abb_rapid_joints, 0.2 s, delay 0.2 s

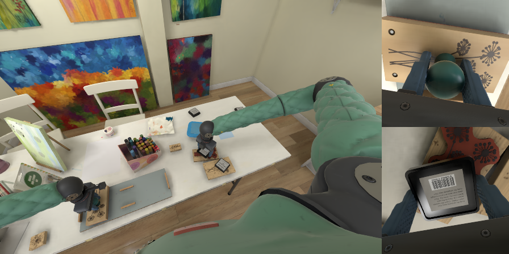R joints 70 57 -112 118 -120 63 -48, 552 -278 51, 0 0 -100, -88 -47 0, 75. L joints 66 68 -111 127 53 -63 -27, 464 336 57, 0 0 -100, -99 13 0, 38. Torso joints 817. Base. Camera 135 -27 833, 61 -23 -76, -35 -94 0
T_ROB_R: MoveAbsJ [70.3,57.3,-111.5,118.2,-120.5,63.0,-47.5], vmax, fine, tool0;
T_ROB_R: g_MoveTo 74.9;
T_ROB_L: MoveAbsJ [65.7,68.1,-111.3,126.6,52.8,-62.5,-27.5], vmax, fine, tool0;
T_ROB_L: g_MoveTo 38.3;
Set_torso [817.0];
Set_base [0.0,0.0,0.0];

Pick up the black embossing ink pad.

T_ROB_R: MoveAbsJ [74.3,56.2,-109.0,118.2,-108.5,71.4,-41.6], vmax, fine, tool0;
T_ROB_R: g_MoveTo 64.9;
T_ROB_L: MoveAbsJ [70.3,67.4,-107.2,128.3,66.6,-70.6,-24.3], vmax, fine, tool0;
T_ROB_L: g_MoveTo 0.0;
Set_base [0.0,0.1,0.0];
